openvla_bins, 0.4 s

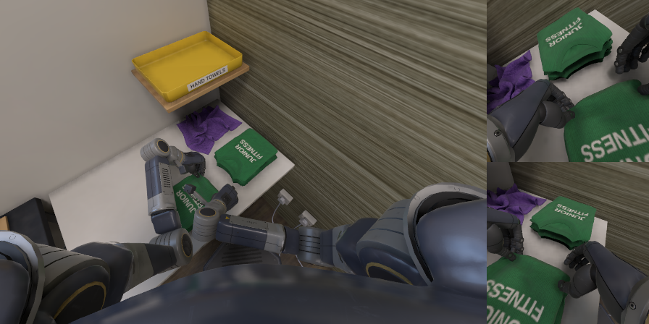R -94 131 695, -32 22 92, 71 -59 39, 35, tips 15 22 124, 21 72 125, 4 72 125, -12 71 121, -27 72 109. L -191 53 762, 2 69 73, -68 54 -49, 1, tips 15 -37 124, 21 -54 127, 1 -53 126, -13 -48 122, -28 -49 110. Base. Head -6 60. Camera 1510, 0 -50 -87

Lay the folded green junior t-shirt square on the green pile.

130 120 123 104 124 105 91 128 128 128 128 128 128 128 128 128 128 128 128 128 129 128 128 128 128 121 134 123 0 128 128 128 128 128 128 128 128 128 128 128 128 128 128 128 128 128 128 128 128
